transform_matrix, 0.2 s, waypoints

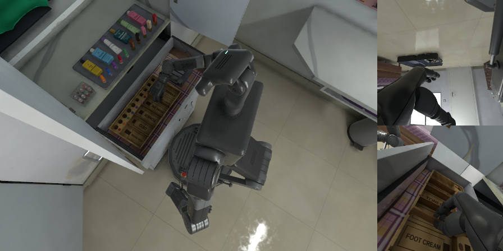R 391 -157 623, -6 18 -98, 30 94 16, 1, tips 15 38 125, 24 53 126, 6 54 123, -10 43 55, -22 42 51. L -105 310 546, -92 -21 34, 40 -46 80, 96, tips 15 12 123, 21 -106 124, 4 -106 125, -13 -107 122, -28 -104 102. Base. Camera 117 309 1815, 4 -30 -95, -94 -34 7
right matrix: -0.953 0.296 -0.058 0.391 0.282 0.942 0.180 -0.157 0.108 0.156 -0.982 0.623; gripper: 0.001; thumb: 0.015 0.038 0.125; index: 0.024 0.053 0.126; middle: 0.006 0.054 0.123; ring: -0.010 0.043 0.055; little: -0.022 0.042 0.051
left matrix: 0.016 0.400 -0.916 -0.105 -0.864 -0.455 -0.214 0.310 -0.503 0.796 0.338 0.546; gripper: 0.096; thumb: 0.015 0.012 0.123; index: 0.021 -0.106 0.124; middle: 0.004 -0.106 0.125; ring: -0.013 -0.107 0.122; little: -0.028 -0.104 0.102
base: 0.000 0.000 0.000

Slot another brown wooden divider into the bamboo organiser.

right matrix: -0.945 0.323 -0.051 0.392 0.309 0.934 0.182 -0.158 0.106 0.156 -0.982 0.622; gripper: 0.000; thumb: 0.016 0.049 0.121; index: 0.023 0.046 0.123; middle: 0.006 0.050 0.121; ring: -0.010 0.044 0.055; little: -0.021 0.041 0.052
left matrix: 0.016 0.400 -0.916 -0.105 -0.864 -0.455 -0.214 0.310 -0.503 0.795 0.338 0.546
